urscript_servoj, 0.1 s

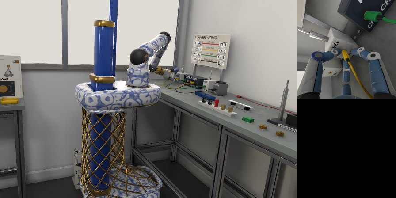R joints -31 63 31 90 54 -71 137, 603 403 890, 94 0 -35, -35 0 -94, 30, tips 0 -23 146, 20 12 147, -19 11 147. Torso joints 525. Base. Camera -558 -1350 1190, 45 86 -23, 89 -44 7
servoj([-0.5395, 1.1038, 0.5481, 1.5748, 0.9345, -1.2445, 2.3958])
rq_move(202)
set_thumb([0.000, -0.023, 0.146])
set_index([0.020, 0.012, 0.147])
set_middle([-0.019, 0.011, 0.147])
set_torso([0.525])
set_base([0.000, 0.000, 0.0000])

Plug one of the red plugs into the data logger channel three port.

servoj([-0.5379, 1.0953, 0.5508, 1.5821, 0.9382, -1.2459, 2.3941])
set_index([0.020, 0.012, 0.146])
set_middle([-0.020, 0.011, 0.147])
